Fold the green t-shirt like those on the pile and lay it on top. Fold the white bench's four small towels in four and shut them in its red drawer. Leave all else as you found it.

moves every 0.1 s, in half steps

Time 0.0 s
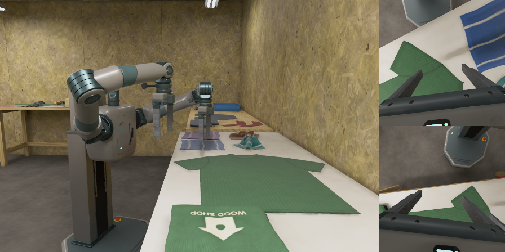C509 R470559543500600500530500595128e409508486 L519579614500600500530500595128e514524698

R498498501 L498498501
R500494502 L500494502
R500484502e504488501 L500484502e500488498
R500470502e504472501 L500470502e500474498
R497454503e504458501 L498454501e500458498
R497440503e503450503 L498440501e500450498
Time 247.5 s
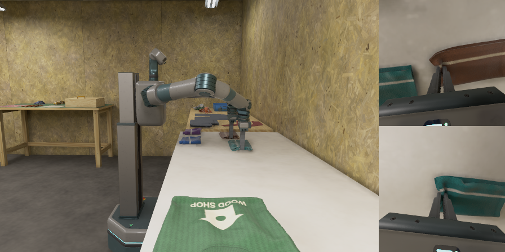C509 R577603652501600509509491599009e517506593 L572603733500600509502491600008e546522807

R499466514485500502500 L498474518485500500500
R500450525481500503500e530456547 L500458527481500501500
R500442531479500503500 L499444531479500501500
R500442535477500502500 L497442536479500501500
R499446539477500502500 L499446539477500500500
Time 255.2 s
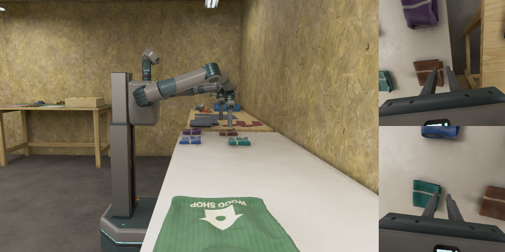C509 R565580717500598482502518598029e527490656 L558580798500598482502518598029e497521866

B448500501
B443500501
B438500500
B435500500
B432500501
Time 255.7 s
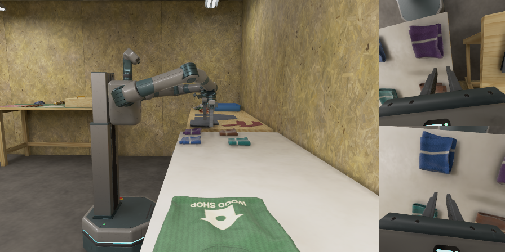C509 R535580717500598482501518598029e495490657 L529580799500598482502518598029e465521867

B431500501
B431500501
B433500501
B436500501
B439500501
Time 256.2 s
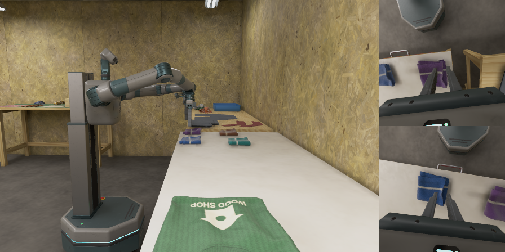C509 R495580718500598482501518598029e458490658 L488580800500598482501518598029e428521868

B444500500
B450500500
B456500501
B463500501
B472500500
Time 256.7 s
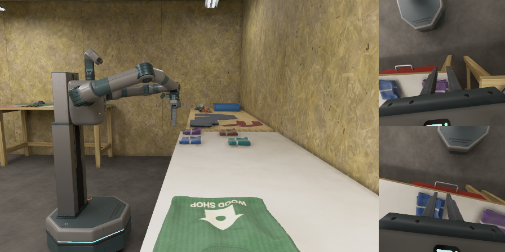C509 R470580719500598482501518598029e432490659 L463580800500598482501518598029e401521868

B481500500
B489500500
hold
hold
hold
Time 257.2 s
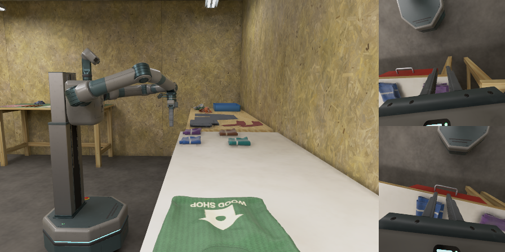C509 R467580719500598482501518598029e426490659 L459580800500598482501518598029e396521868

hold
hold
R490500498503508497500
R486506497505516495500
R479510495508526492500
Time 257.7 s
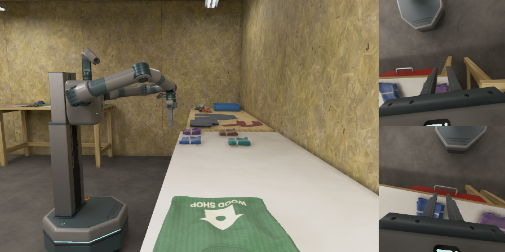C509 R465581719501599484507516598029e426490657 L459580800500598482501518598029e395521868

R472512495511532488500
R470514497512536486500
R470516497512538486500
R472518497512538486500
R476518496514538487500
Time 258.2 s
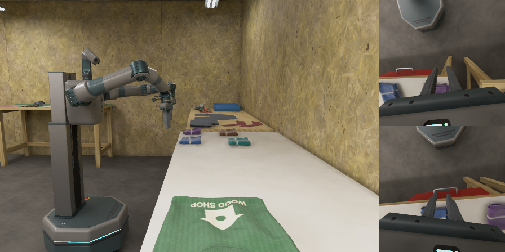C509 R459584718508599491533506594029e425487651 L459580800500598482501518598029e395521868

R478518497514538487500e493492480
R480520497514538487500 L499498498
R480522497511538488500
R484522498512538486500
R488522497512538486500
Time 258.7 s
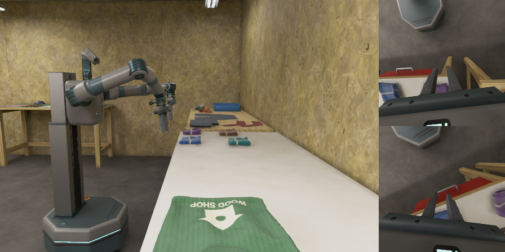C509 R456589718515599497558494581029e423485647 L459580800500598482501518598029e395521868

R490522498514538487500
R492522498514538487500
R494522499514538487500
R498522500512538486500e502502507
R500522498512538484500
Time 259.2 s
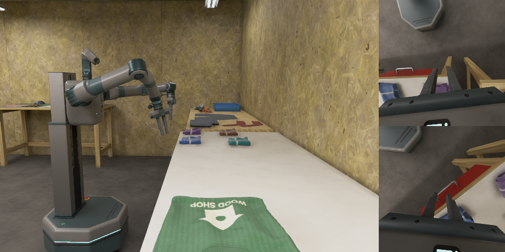C509 R455594718525597500577480561029e423486645 L459580800500598482501518598029e395521868

R498522500512540484500
R499524498512540484500
R500526498512540484500
R500528498512540484500
R500532498514538487500
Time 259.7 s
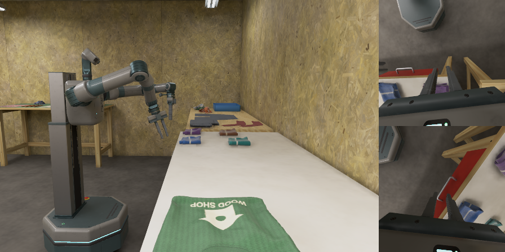C509 R456600718535594500588467534029e424488648 L459580800500598482501518598029e395521868

R502536499514536487500e516536512
R504540499514534487500
R507548498512532486500
R521562497512530486500
R538576497511526488500
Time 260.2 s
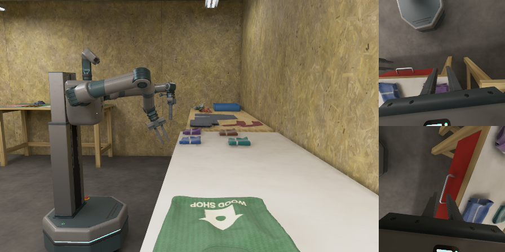C509 R458610718544590499590457508029e428498650 L459580800500598482501518598029e395521868

R544574497511522490500
R538562497508514494500e513564505
R521538497505508495500e507538504
R509516498
hold
